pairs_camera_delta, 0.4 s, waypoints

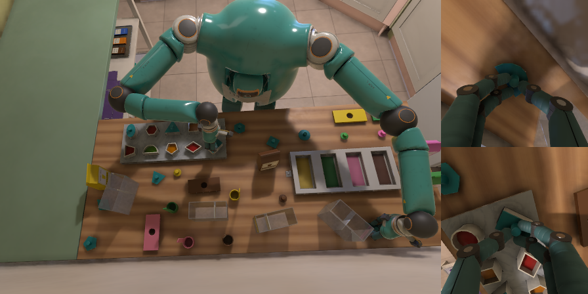R -28 -16 996, 7 39 92, -23 90 -37, 3, tips 0 -11 145, 12 13 147, -12 5 145. L 559 290 885, 7 34 94, -73 66 -19, 8, tips 0 14 146, 12 -14 147, -12 -8 147. Base. Camera 1841, -6 -35 -93

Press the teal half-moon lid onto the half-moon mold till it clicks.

R: position x=+0 y=+5 z=+12 rotation rx=+0.5 ry=+0.0 rz=+0.0 grip=-3 thumb thumb_x=+0 thumb_y=+3 thumb_z=-1 index index_x=+0 index_y=-5 index_z=-2 middle middle_x=+0 middle_y=+0 middle_z=+0 | L: position x=+0 y=+1 z=+0 rotation rx=-0.5 ry=+0.0 rz=+0.0 grip=-8 thumb thumb_x=+0 thumb_y=-8 thumb_z=-2 index index_x=+0 index_y=+8 index_z=-2 middle middle_x=+0 middle_y=+4 middle_z=-2 | base forward=+0 left=+0 turn_left=+0.0
